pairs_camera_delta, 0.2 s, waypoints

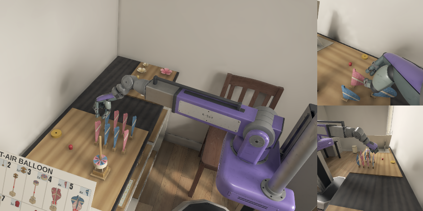R -287 50 1244, -22 93 30, -95 -28 16, 14, tips 15 33 122, 23 62 123, 6 63 123, -9 31 78, -18 32 70. Base. Camera 1026, 13 -77 -63

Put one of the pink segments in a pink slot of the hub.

position x=-5 y=+20 z=+7 grip=-2 thumb thumb_x=+0 thumb_y=+2 thumb_z=-1 index index_x=+0 index_y=+0 index_z=+0 middle middle_x=+0 middle_y=-1 middle_z=-1 ring ring_x=+0 ring_y=+0 ring_z=-1 little little_x=+0 little_y=+0 little_z=+1 | base forward=+0 left=+0 turn_left=+0.0
